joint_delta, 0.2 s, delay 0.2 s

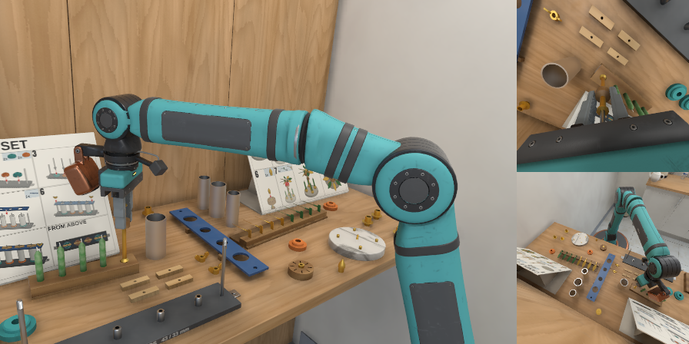R joints -22 14 78 0 88 -14, 748 272 126, 0 0 -100, -59 81 0, 25. Camera 56 700 517, 59 -74 -32, -77 -64 8

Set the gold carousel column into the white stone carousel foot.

R500503487499514500475
